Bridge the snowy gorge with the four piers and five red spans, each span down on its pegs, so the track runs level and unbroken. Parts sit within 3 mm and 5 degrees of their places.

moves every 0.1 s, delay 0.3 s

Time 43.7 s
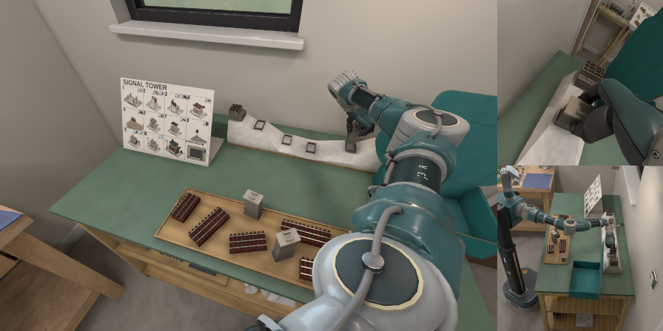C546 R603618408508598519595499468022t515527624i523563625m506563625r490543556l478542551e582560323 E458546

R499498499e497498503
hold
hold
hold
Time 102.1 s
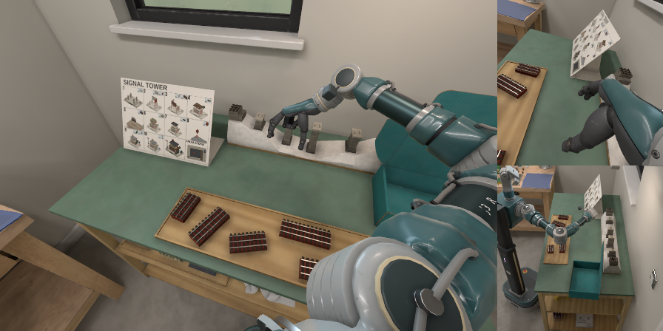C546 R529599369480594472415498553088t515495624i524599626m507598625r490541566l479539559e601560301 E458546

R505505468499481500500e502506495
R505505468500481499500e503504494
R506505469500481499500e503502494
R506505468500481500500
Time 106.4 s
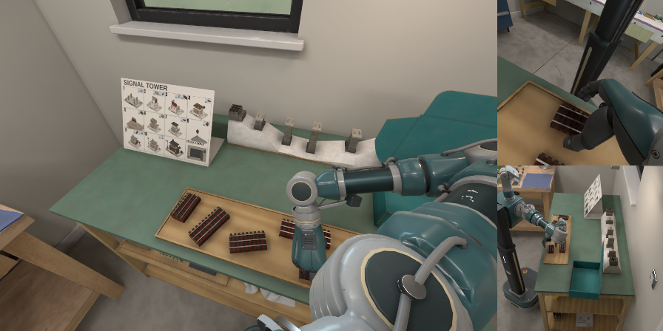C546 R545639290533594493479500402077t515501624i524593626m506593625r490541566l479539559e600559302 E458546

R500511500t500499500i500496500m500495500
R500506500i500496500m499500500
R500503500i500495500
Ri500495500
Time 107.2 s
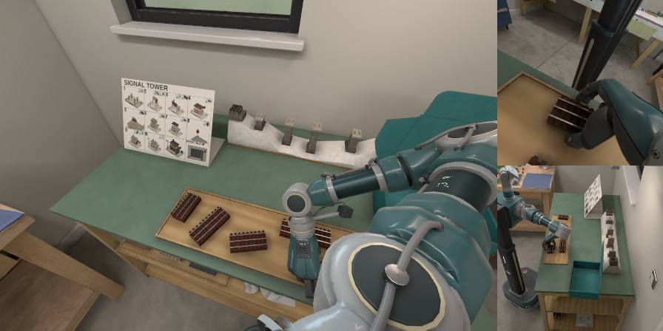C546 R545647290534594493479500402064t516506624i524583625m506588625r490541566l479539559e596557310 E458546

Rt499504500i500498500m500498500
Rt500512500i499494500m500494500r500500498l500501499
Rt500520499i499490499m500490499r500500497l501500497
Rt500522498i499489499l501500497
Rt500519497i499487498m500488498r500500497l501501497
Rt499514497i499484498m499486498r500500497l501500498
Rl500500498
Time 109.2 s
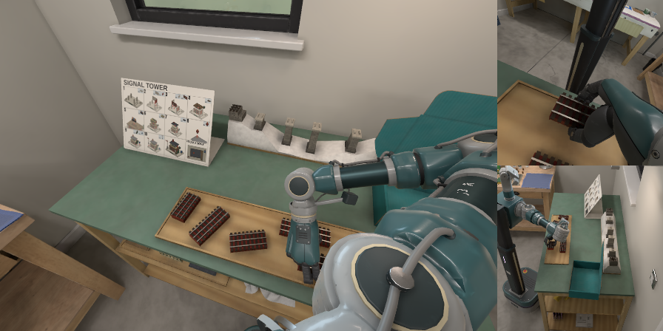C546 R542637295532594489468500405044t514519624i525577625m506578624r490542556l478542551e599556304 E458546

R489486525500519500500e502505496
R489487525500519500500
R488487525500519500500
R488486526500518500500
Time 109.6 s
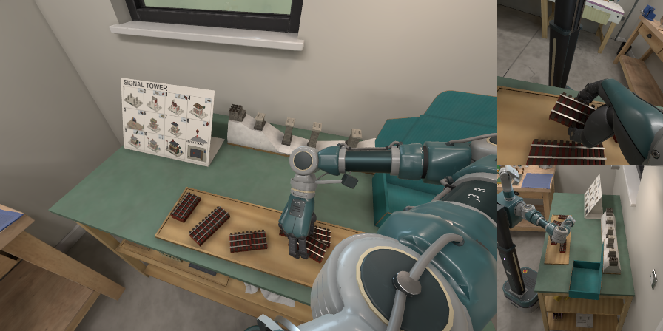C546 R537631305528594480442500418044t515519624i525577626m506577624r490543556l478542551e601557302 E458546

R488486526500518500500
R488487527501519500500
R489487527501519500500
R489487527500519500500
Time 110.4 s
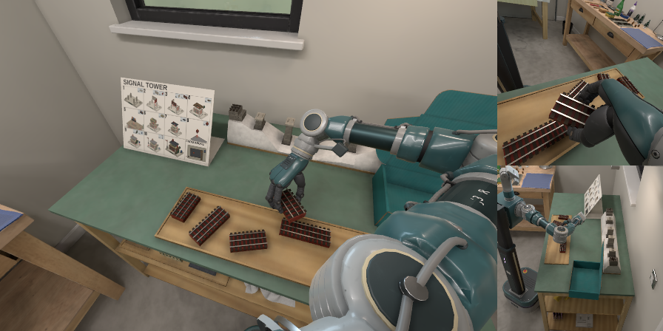C546 R527619329513594468407500463044t516519624i524577626m506577624r490543556l478542551e600557302 E458546

R491488530500519501500
R492489530501519500500
R493489530501518500500
R494490530500518500500
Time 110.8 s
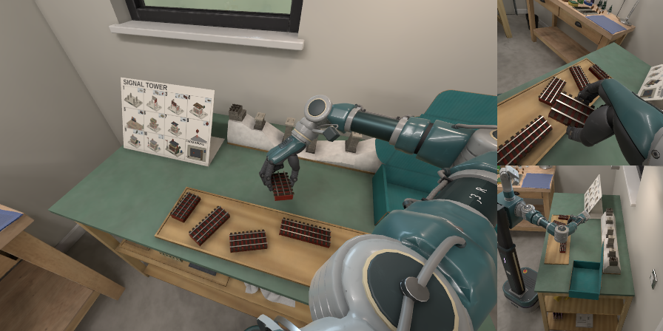C546 R522614342503594466400500491044t518519624i524577626m507577625r490543556l478542551e599557304 E458546

R495491531500519500500
R496492532501519500500
R497492532501519500500
R497493532501519500500
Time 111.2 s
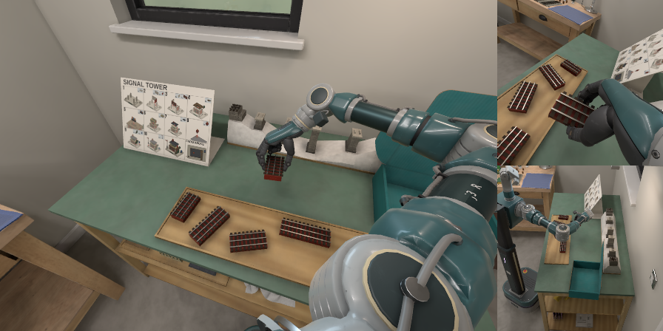C546 R519610356493594466402500519044t518519624i524577626m507577625r490543556l478542551e597557307 E458546

R497494532500519500500
R497494533500519500500
R497494533501519500500
R496494532501519500500
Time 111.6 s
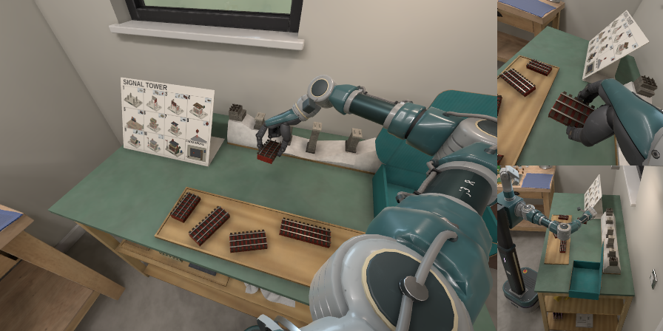C546 R517607371484594470411500546044t518519624i524577626m507577625r490543556l478542551e595556309 E458546

R495494532501519500500
R495495533501519500500
R494496533500519500500
R494495532500519500500
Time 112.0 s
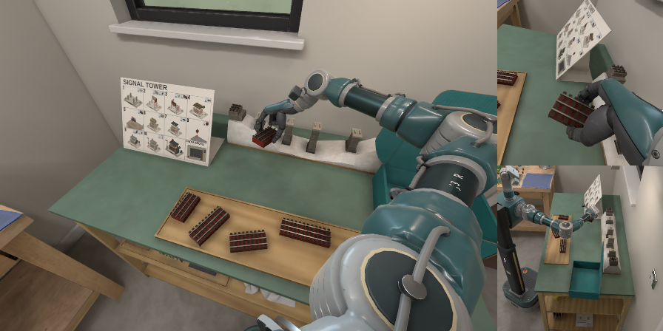C546 R516605386476594476428500570044t518519624i524577626m507577625r490543556l478542551e592556313 E458546

R494495532501519500500
R493495532501519500500e483496515
R492496532500519500500
R492496533500520500500
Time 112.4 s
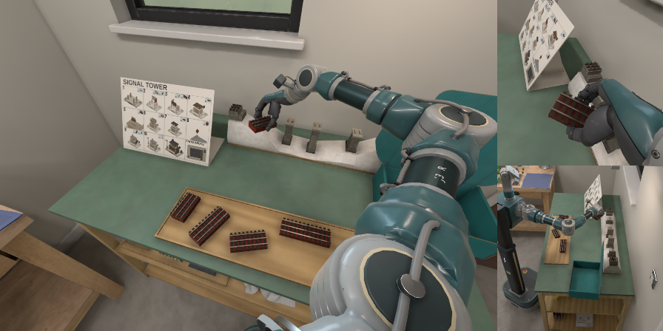C546 R513603402471594483451500587044t518519624i524577626m507577625r490543556l478542551e586556319 E458546

R492497533501520499500t501519496i498485497
R492497533501519499500
R492498532500519500500
R491499532500519500500t502518497
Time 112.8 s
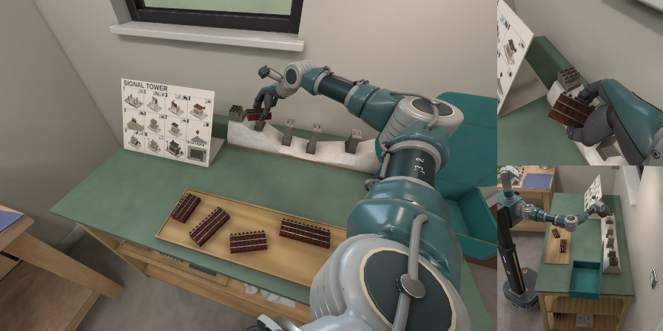C546 R510603417467594492478500598044t518519624i524577626m507577625r490543556l478542551e578556326 E458546

R491502531501519499500
R492504530501518499500
R494508523500513500500
R496511514500507500500
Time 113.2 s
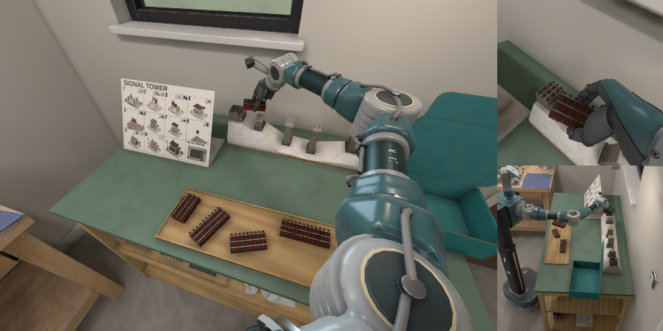C546 R506603433467594502506500600044t517518624i524577625m507577625r490543556l478542551e566556333 E458546

R499508505
R501502500501501500500
hold
hold
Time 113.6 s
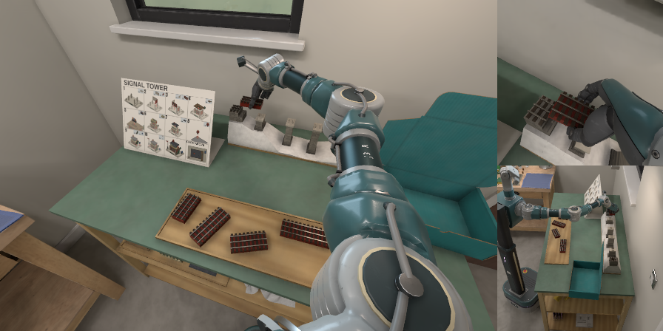C546 R504607442468594507522500598044t517518624i524577625m507577625r490543556l478542551e553557338 E458546

hold
hold
R500498497
R500498496
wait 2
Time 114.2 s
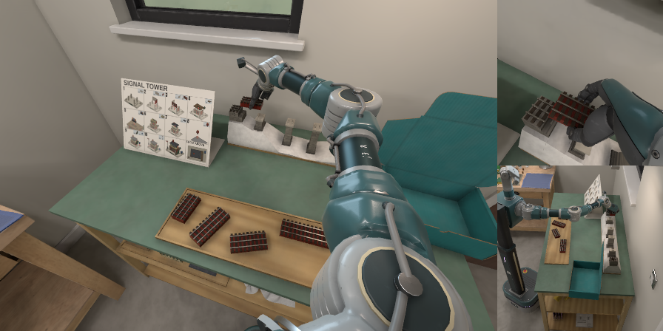C546 R504608443468594508522500597044t517518624i524577625m507577625r490543556l478542551e552557339 E458546

hold
R500499498500501499500
R500502498500502498500
R501504499500503497500
R501504499500503497500
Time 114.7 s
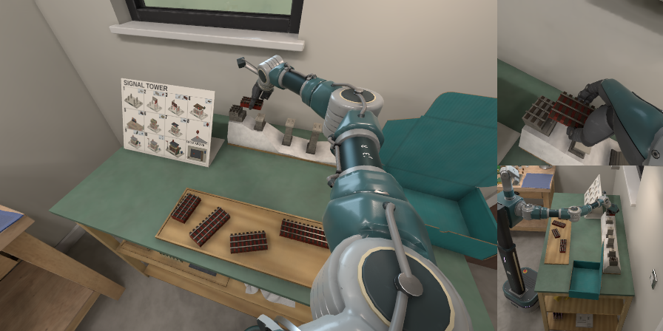C546 R504607442468594508522500597044t517518624i524577625m507577625r490543556l478542551e552557339 E458546

R500503499501502497500
R500504498
R500504498t503519496
R500504498
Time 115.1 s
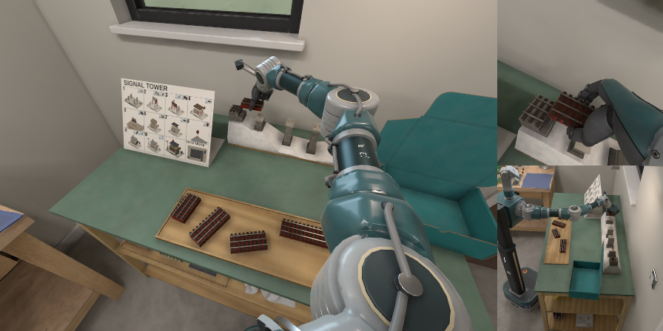C546 R505609443471595509526499597044t517518624i524577625m507577625r490543556l478542551e550557339 E458546

R500504498
R499504498
R499504498
R499505497
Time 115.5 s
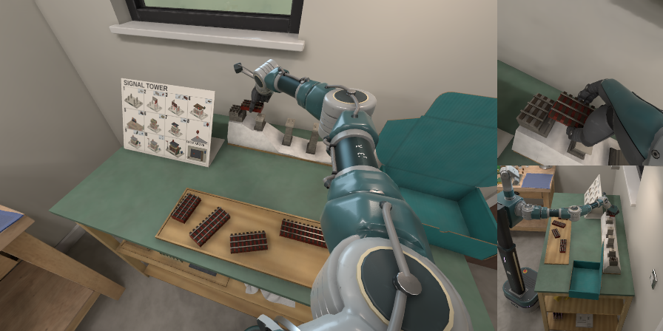C546 R505612443473596510527498596044t518518624i524577625m507577625r490543556l478542551e550558339 E458546

R499505497
R499504498t501518496
R499504498
R499504498
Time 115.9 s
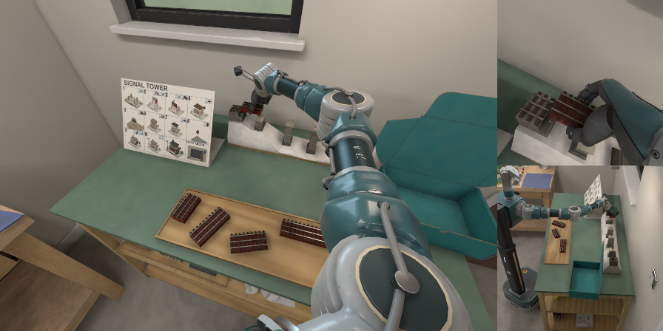C546 R504614443473596510527498596044t518518624i524577625m507577625r490543556l478542551e549559339 E458546

R500499498
hold
hold
hold
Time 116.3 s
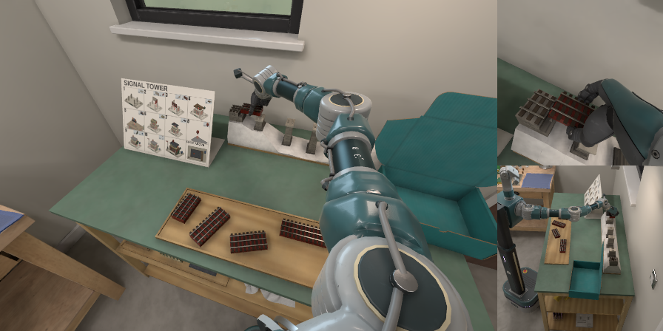C546 R504616444473596510527498596043t518519624i524577625m507577625r490543556l478542551e549560340 E458546

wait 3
R499499497500500501500
R499498498
R499500498
R499502498
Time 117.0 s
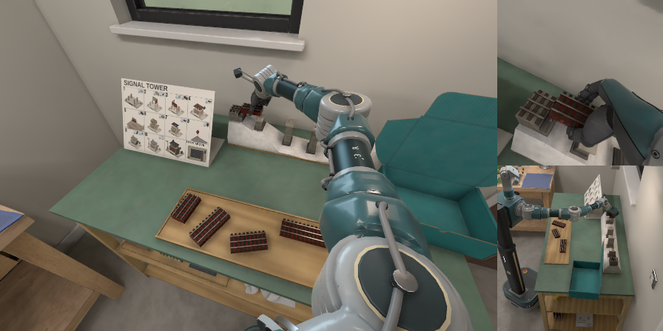C546 R504615443473596510527498596043t517518624i524577625m507577625r490543556l478542551e549560339 E458546

R500504497
R500507497
R500499498
hold
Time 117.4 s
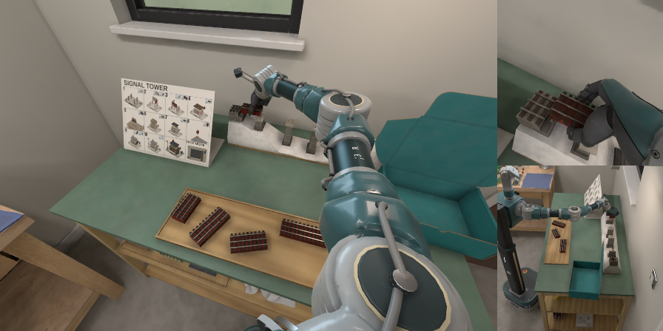C546 R504615443472595510527498596043t517518624i524577625m507577625r490543556l478542551e549560340 E458546

hold
hold
hold
hold
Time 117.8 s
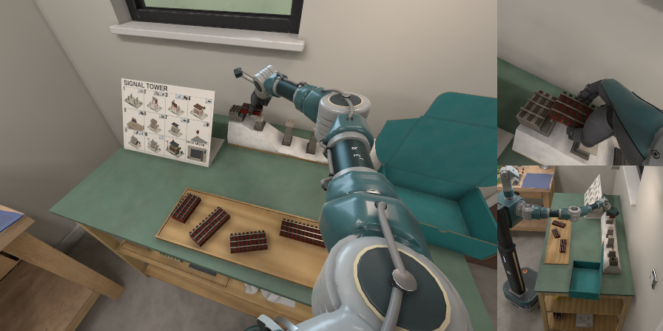C546 R504616443472596509527498596043t517519624i524577625m507577625r490543556l478542551e548560340 E458546

hold
R500498497500501500500
hold
R500500497501501501500
R500503498
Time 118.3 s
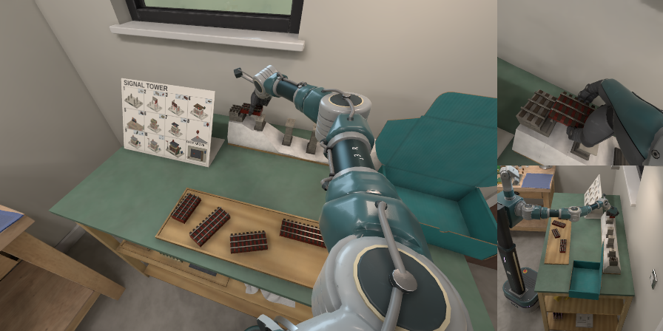C546 R504616443472596510527498596043t517519624i524577625m507577625r490543556l478542551e549560339 E458546

R500505498500500500500
R500499498500500500500
hold
hold
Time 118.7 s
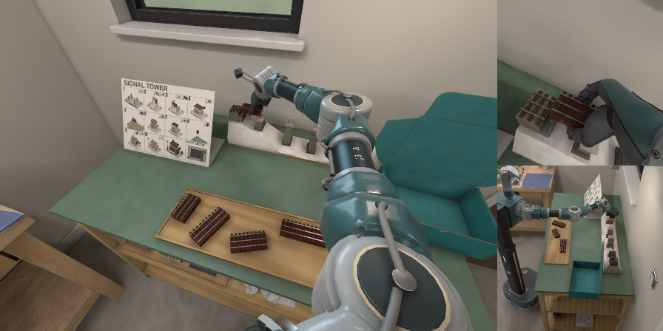C546 R504616444471595511528498596043t517519624i524577625m507577625r490543556l478542551e549560340 E458546

hold
hold
hold
hold
R499499497
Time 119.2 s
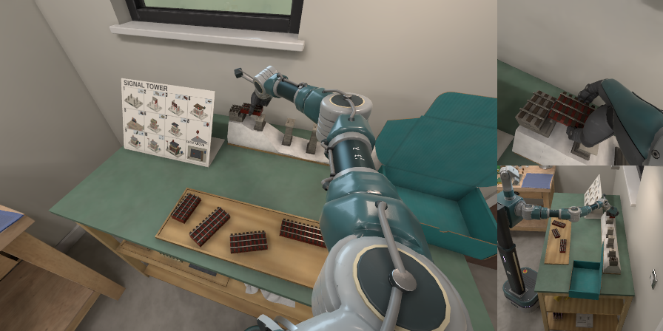C546 R504616443471595511528498596043t517519624i524577625m507577625r490543556l478542551e549560339 E458546

hold
R499500497
R499502498
R500505498
R500507498
R500499498
R499498498t500518497
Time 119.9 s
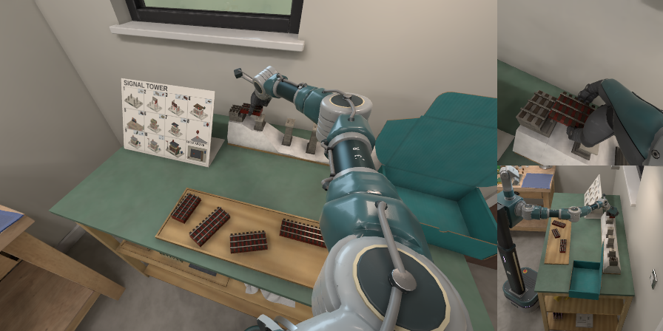C546 R504616443471595511528498596043t517519624i524577625m507577625r490543556l478542551e549560340 E458546

hold
hold
hold
hold
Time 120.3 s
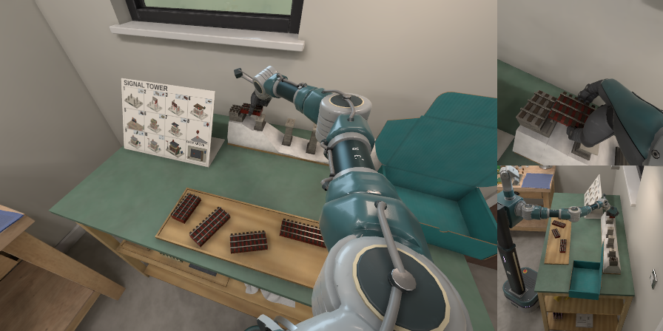C546 R504616443471595510528498596043t517518624i524576625m507577625r490543556l478542551e549560339 E458546

hold
R500498498
R500499498500500501500
R500501498
R500503497
R500505497
R500499498
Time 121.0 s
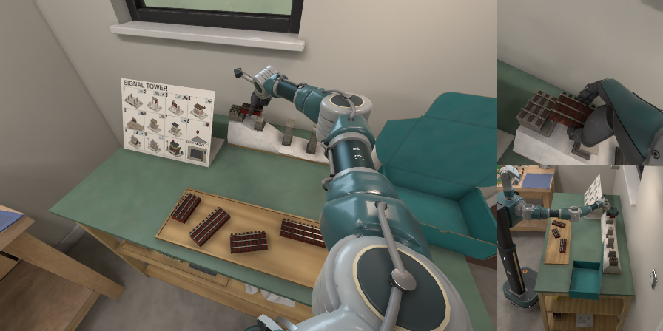C546 R504616443471595510528498596043t516518624i524576625m507577625r490543556l478542551e549560339 E458546

hold
hold
hold
Rt502519496
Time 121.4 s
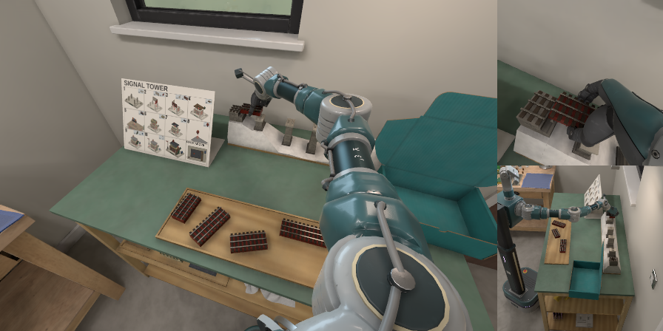C546 R504616444470595510528498596043t517518624i524576625m507577625r490543556l478542551e549561340 E458546

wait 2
R500498498501501500500
hold
R500501498
R500503497
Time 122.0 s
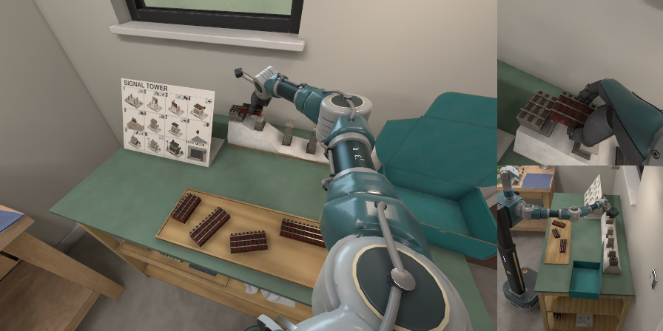C546 R504616443470595510528498596043t516518624i524576625m507577625r490543556l478542551e549561339 E458546

R500505497
R500499498
hold
hold
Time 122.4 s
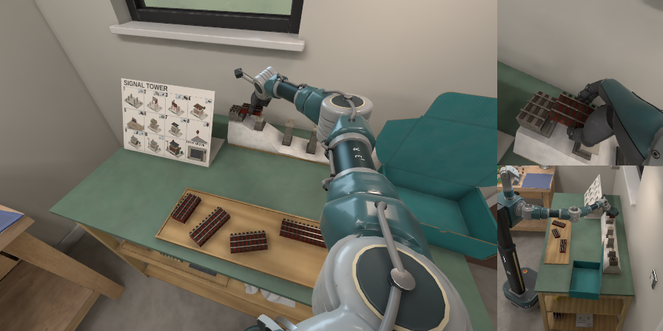C546 R504616443470595511529498596043t517519624i524576625m507577625r490543556l478542551e550561339 E458546

Rt502518497
hold
hold
R499497495e501505500
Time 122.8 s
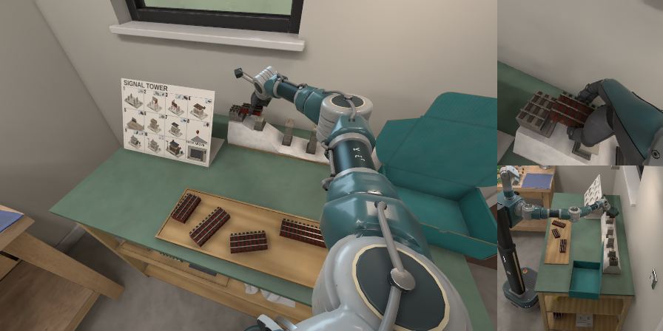C546 R504616443470595511529498596043t517518624i524576625m507577625r490543556l478542551e549561339 E458546

R498496493501500501500t503519496
R498495492
R499495491
R498498490500500501500
R498499491
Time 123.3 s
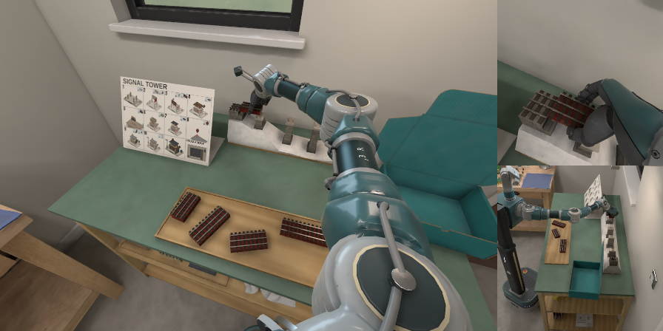C546 R504614442470595512529497596043t517518624i524576625m507577625r490543556l478542551e551560339 E458546

hold
hold
hold
R499500498
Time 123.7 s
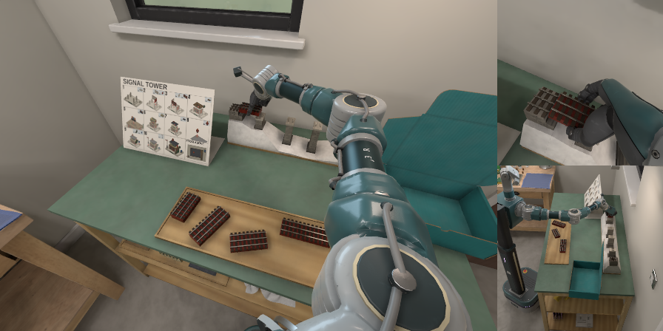C546 R503613439469594512529498596043t518518624i524576625m507577625r490543556l478542551e555560338 E458546

R499501498500499499500
R499503498
R499504498500499499500
R500505498
R500504498
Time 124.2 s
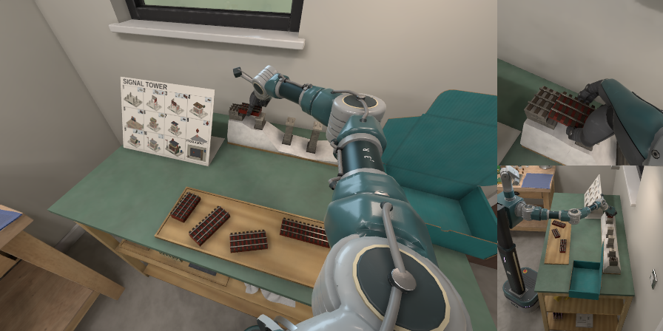C546 R503614439469594511528498596043t518518624i524576625m507577625r490543556l478542551e554560338 E458546

R499504498t501519496
hold
R500499498
hold
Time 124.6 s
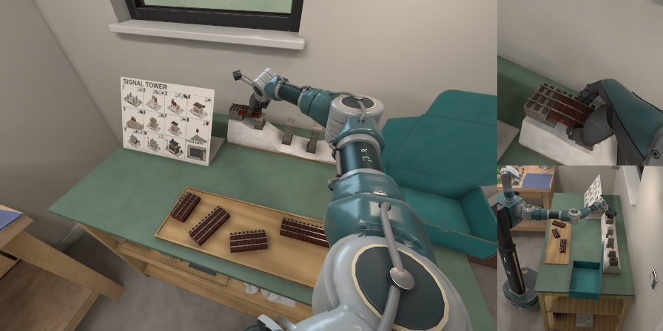C546 R502616439470595511528498596043t518518624i524576625m507577625r490543556l478542551e554561338 E458546

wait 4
Rt501515497i499489498m500497499
Rt500506500i500496500m500499500
Rt500499500i500501500m500501500
Rt500499500i500501500m500501500
Rt500499500i500502500m500502500
Rt500498500i500502500m500503500
Rt500495500i500505500m500505500r500500501l500500501
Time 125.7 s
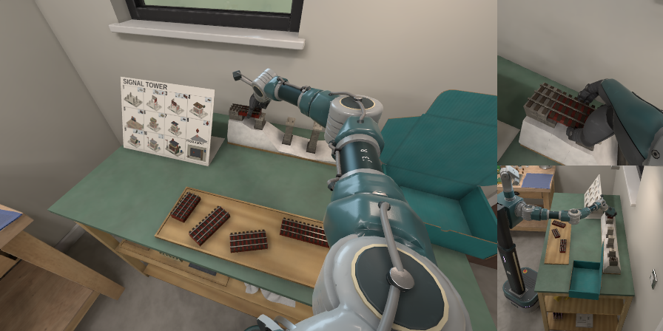C546 R502616439470595511528497596046t517516624i524578625m507578625r490543556l478542551e554561338 E458546

Rt499490500i500509500m500510500r500500504l500499504
Rt499490500i500509500r500499505l501497504
Rt499493500r500498509l500499504
Rt499497500r500498508l500500503
Rr500499507l500500503
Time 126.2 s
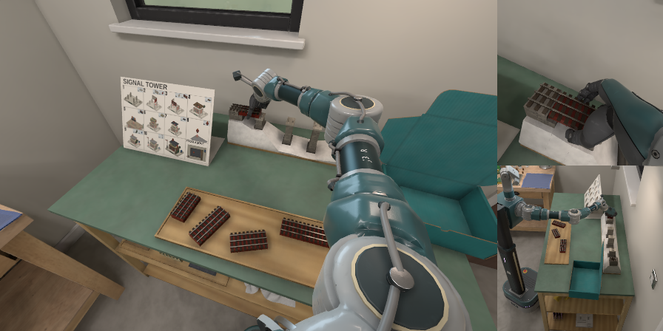C546 R502616439470595511528497596058t517511624i524584626m507584625r490542558l478541552e554561338 E458546

Rr500500505
Rl501500502
hold
Rl501500501
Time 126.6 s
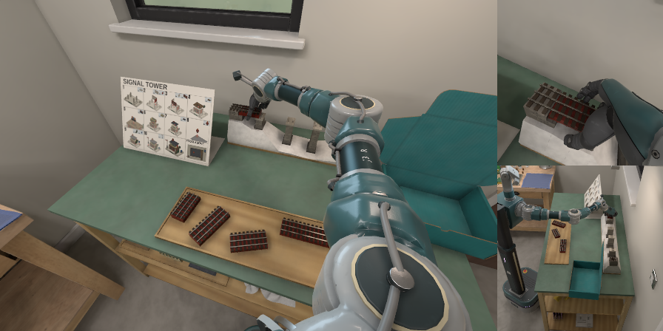C546 R503616439470595511528497596070t515504624i524589625m507589625r490540567l478540557e554561338 E458546

hold
R500498498t500498500i500502500m500503500r501501499
R500489498t500492500i500508500m500509500
R499477497t500492500i499508500r500501498
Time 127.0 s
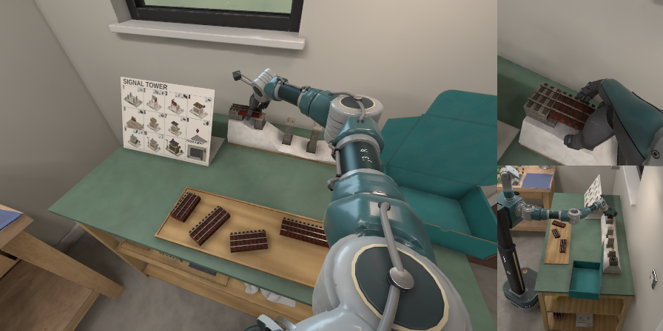C546 R503616439470595511528497596070t515504624i524589625m507589625r490540570l479540559e554561338 E458546

R497467486r500500498
R495464473500499500500i500502500
R494472460500497500500r500499498
R491484451500494500500
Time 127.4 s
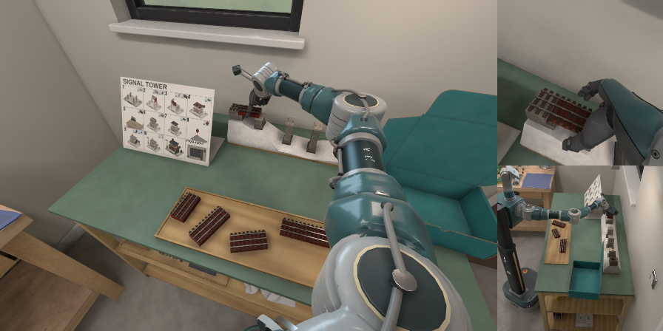C546 R502610438470595511528497596086t515496625i524597626m507597625r490541568l479539559e555559338 E458546

R490494446500491500500
R489498445500489500500
R489502445499488500500
R489504446499488500500
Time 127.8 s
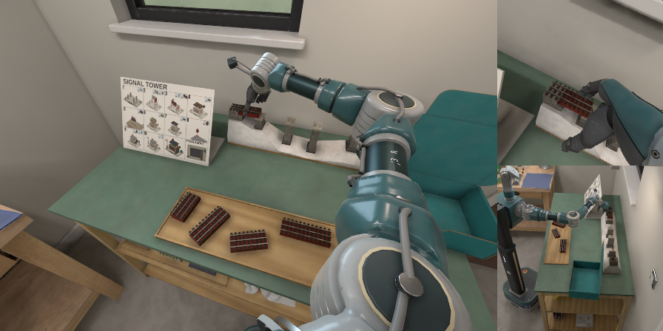C546 R499600421469595510522497598088t515495624i524599626m507598625r490540566l479539559e566556333 E458546

R490505446499487501500
R490506446499486501500
R491508446499485500500
R491511446499484500500
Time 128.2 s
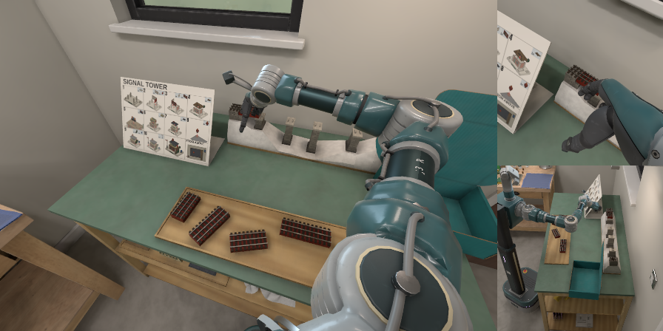C546 R494601398468595505505497600088t515495624i524598626m507598625r490540566l479539559e578556326 E458546

R492516447499484500500
R493520450499484500500
R490522452499483500500
R485523453499483500500
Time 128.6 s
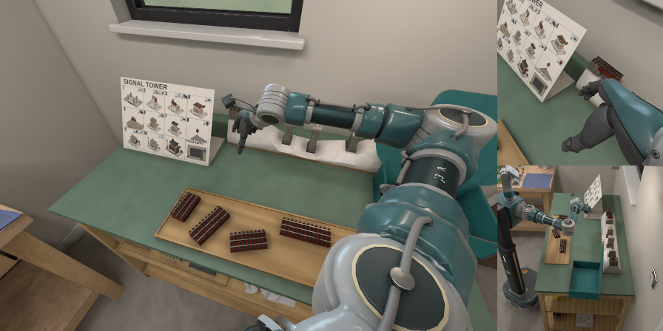C546 R491605375467594496483498598088t515495624i524598626m507598625r490540566l479539559e587556319 E458546

R480522454499483500500
R477521454499482500500
R476521455499482500500
R475521456499482500500
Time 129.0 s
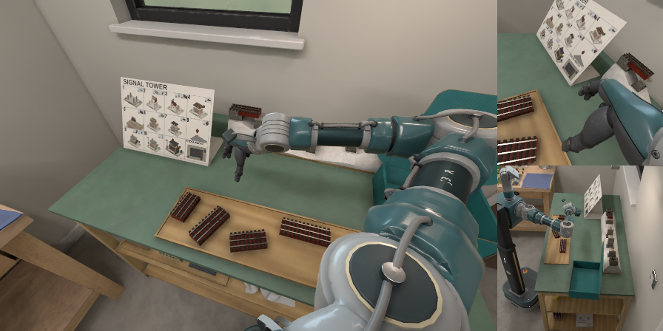C546 R486614354469594488459499591088t515495624i524598626m507598625r490540566l479539559e590556316 E458546

R476522459499482501500
R479523463499483501500e483506515
R485522473500488500500e484504513
R491518484500493500500
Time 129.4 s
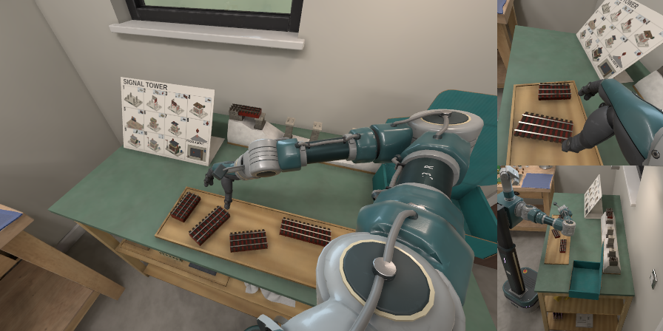C546 R475624335474594478436500577088t515495624i524598626m507598625r490540566l479539559e586558320 E458546

R496512492
hold
hold
hold
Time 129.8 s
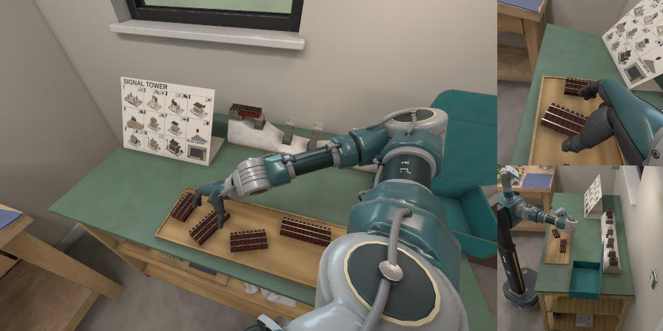C546 R470633325477594474425500566088t515495624i524598626m507598625r490540566l479539559e579561326 E458546

hold
hold
R500500500
hold
R500500499
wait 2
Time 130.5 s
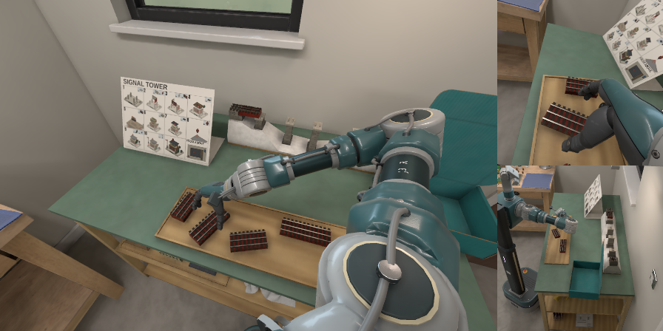C546 R470633325477594474425500566088t515495624i524598626m507598625r490540566l479539559e578561326 E458546

R500505499t500505500i500496500m500495500
R500510499500499500500
R500515499t500504500i500496500m500495500
R500517500501499500500t500504500i500496500m500495500
R500518499t500504500i500496500m500495500
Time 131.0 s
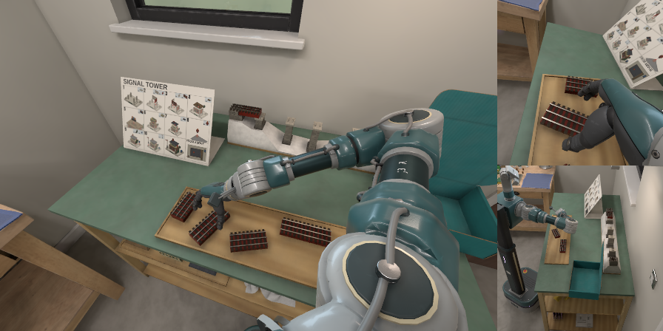C546 R470635325477594474425500566082t515498625i524596626m507595625r490540566l479539559e578561326 E458546

R499516499t500504500i500496500m500495500
R499513499t500504500i500496500m500495500
R500509499500500500500t500504500i500496500m500495500
R500505498t500504500i500496500m500495500
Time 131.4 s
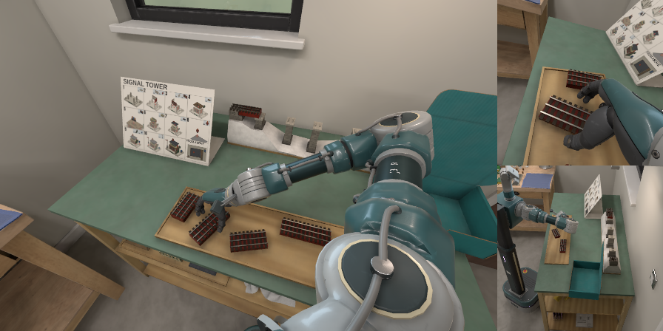C546 R470642326478594474424500564071t515503625i524591626m507589625r490540566l479539559e576564327 E458546

Rt500504500i500496500m500495500
Rt500504500i500496500m500495500
R500499499t500504500i500495500m500495500
Rt500504500i500495500m500495500
